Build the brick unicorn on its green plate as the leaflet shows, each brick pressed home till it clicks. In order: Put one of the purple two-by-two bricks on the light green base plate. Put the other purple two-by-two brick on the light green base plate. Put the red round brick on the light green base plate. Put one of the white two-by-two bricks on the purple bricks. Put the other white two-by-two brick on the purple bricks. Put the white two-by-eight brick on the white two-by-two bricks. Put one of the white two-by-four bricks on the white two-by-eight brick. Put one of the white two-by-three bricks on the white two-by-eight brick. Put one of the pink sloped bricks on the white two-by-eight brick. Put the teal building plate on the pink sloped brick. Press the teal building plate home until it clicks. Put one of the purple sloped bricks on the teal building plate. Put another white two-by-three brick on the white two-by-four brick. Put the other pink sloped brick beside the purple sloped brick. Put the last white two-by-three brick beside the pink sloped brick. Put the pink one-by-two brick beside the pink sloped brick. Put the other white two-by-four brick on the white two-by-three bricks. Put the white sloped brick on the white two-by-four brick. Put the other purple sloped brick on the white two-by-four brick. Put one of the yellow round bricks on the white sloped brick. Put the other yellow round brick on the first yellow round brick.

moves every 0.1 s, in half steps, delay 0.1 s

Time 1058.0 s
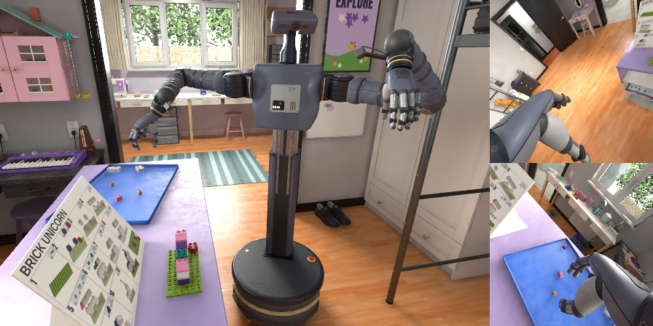C521 R397592535500600500412500452050t515514625i524579625m506580625r490540566l478539559e423530627 L599543442500600500519500598096t515512623i521394624m504394625r487393622l472396602e661539502

R450530589499494502500e557490563
R450532589500494500500e550486548
R452534590500494500500
R452534590500494500500
R451534592500494500500
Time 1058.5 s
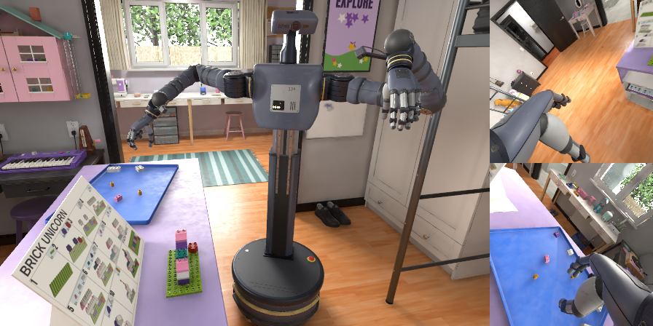C521 R384601561500600500416500446050t515514625i524579625m506580625r490540566l478539559e438526642 L599543442500600500519500598096t515512623i521394624m504394625r487393622l472396602e661539502

R452532590500494500500e516478508
R452532590500494500500e510484504
R452534590500494500500e505496503
R449534591502494501500e509532513
R451540588499494502500
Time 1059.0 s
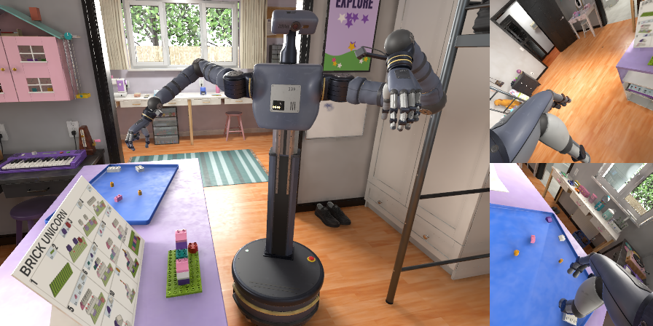C521 R371610586501600500419501442050t515514625i524579625m506580625r490540566l478539559e442521645 L599543442500600500519500598096t515512623i521394624m504394625r487393622l472396602e661539502

R457552582499494502500
R466570568502494501500
R472584551
R481584530500496500500
R491572513
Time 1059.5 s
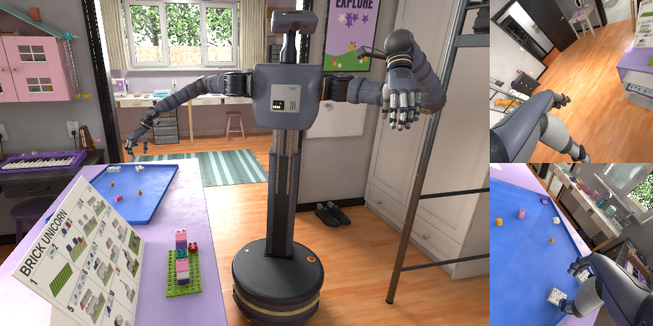C521 R360627607500600500421500438050t515514625i524579625m506580625r490540566l478539559e444545647 L599543442500600500519500598096t515512623i521394624m504394625r487393622l472396602e661539502

R498552506502500501500
R501532503
R500516500
R500510500
hold
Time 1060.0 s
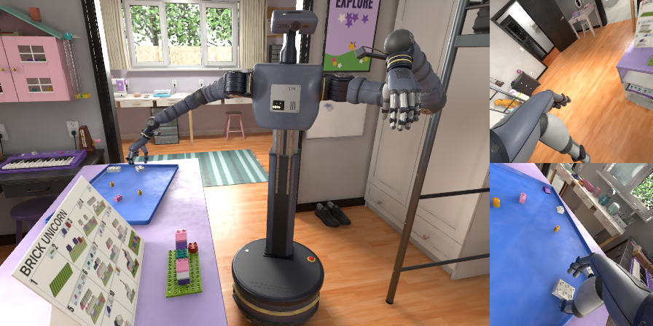C521 R359640609500600500422500437050t515514625i524579625m506580625r490540566l478539559e444557644 L599543442500600500519500598096t515512623i521394624m504394625r487393622l472396602e661539502

hold
hold
R500514500t500504500i500496500m500496500
R502530501t500505500i500495500m500495500
R500530500t500505500i500495500m500495500
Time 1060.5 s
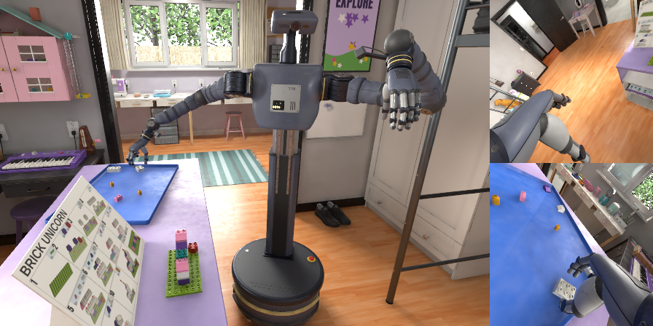C521 R359642609500600500422500437049t515515625i524578625m506579625r490540566l478539559e444558644 L599543442500600500519500598096t515512623i521394624m504394625r487393622l472396602e661539502

R500524500t500505500i500495500m500495500
R500512500t500504500i500496500m500495500
Rt500504500i500496500m500495500
Rt500504500i500496500m500495500
Rt500505500i500496500m500495500
